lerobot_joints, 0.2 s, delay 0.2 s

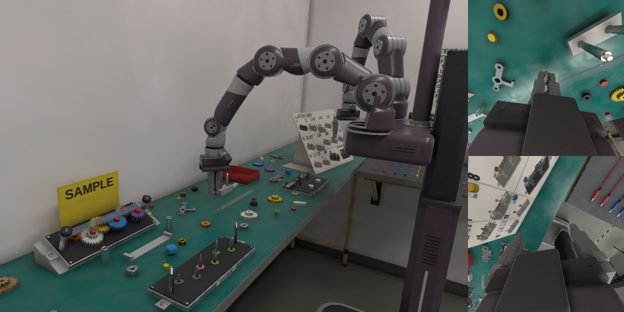R joints 47 17 26 121 -1 16 9, 257 -400 176, -1 0 -100, -82 -57 1, 94. L joints 14 59 19 70 0 32 -53, 522 303 49, 1 1 -100, -64 -77 -1, 10. Torso joints 783. Base. Camera -110 1222 450, 50 -83 -24, -85 -52 4
{"right_j1.pos": 47.3, "right_j2.pos": 16.9, "right_j3.pos": 26.1, "right_j4.pos": 120.8, "right_j5.pos": -0.6, "right_j6.pos": 16.4, "right_j7.pos": 8.7, "right_grip.pos": 100, "left_j1.pos": 13.8, "left_j2.pos": 59.5, "left_j3.pos": 19.0, "left_j4.pos": 69.5, "left_j5.pos": -0.4, "left_j6.pos": 31.5, "left_j7.pos": -53.2, "left_grip.pos": 11, "t1.pos": 783.2, "forward.pos": 0.0, "left.pos": 0.0, "turn_left.pos": 0.0}

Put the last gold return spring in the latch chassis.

{"right_j1.pos": 47.2, "right_j2.pos": 16.9, "right_j3.pos": 26.1, "right_j4.pos": 120.8, "right_j5.pos": -0.6, "right_j6.pos": 16.4, "right_j7.pos": 8.7, "right_grip.pos": 100, "left_j1.pos": 2.8, "left_j2.pos": 46.3, "left_j3.pos": 25.0, "left_j4.pos": 83.7, "left_j5.pos": -0.2, "left_j6.pos": 24.8, "left_j7.pos": -54.1, "left_grip.pos": 8, "t1.pos": 783.1, "forward.pos": 0.0, "left.pos": 0.0, "turn_left.pos": 0.0}
